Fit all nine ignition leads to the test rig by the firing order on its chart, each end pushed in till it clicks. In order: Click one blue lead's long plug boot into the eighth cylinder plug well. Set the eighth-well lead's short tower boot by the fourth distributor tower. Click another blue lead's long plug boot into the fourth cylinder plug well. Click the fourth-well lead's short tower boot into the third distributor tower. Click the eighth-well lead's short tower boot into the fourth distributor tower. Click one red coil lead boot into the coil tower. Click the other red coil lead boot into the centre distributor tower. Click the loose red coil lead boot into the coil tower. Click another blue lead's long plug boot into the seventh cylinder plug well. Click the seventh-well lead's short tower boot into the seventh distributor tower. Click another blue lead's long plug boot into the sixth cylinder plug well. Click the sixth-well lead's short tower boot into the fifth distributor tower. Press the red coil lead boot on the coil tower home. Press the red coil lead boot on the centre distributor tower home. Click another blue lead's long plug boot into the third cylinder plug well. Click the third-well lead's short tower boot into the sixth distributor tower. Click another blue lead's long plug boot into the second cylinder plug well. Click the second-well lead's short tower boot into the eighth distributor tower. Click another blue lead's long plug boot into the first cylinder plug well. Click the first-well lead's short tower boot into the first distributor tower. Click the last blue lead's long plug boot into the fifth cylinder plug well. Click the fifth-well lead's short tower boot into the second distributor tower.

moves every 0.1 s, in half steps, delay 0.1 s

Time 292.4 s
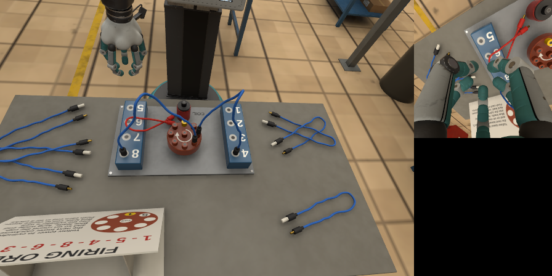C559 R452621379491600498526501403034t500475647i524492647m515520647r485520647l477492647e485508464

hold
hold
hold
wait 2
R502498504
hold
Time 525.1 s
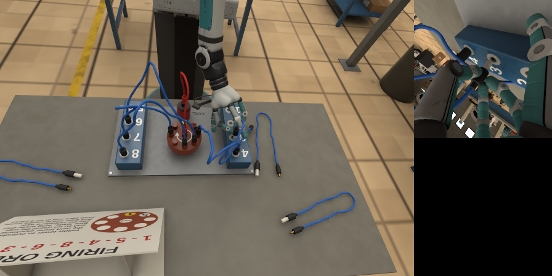C559 R544660358544569442581498559014t500483645i593470643m507510644r491514646l407470643e507522430

hold
hold
hold
hold
hold
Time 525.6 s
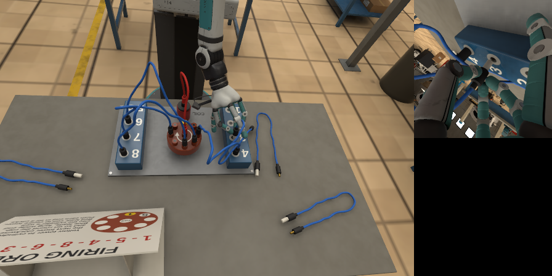C559 R544660358544569442581498559014t500483645i593470643m507510644r491514646l407470643e507522430

hold
hold
Rt500503499
hold
Rm500499500
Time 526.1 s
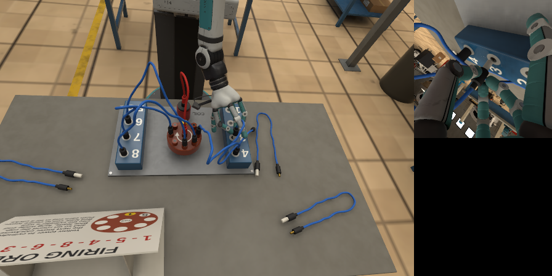C559 R544660358544569442581498559014t500484645i593470643m507510644r491514646l407470643e507522430

hold
Rm499499500
hold
hold
hold
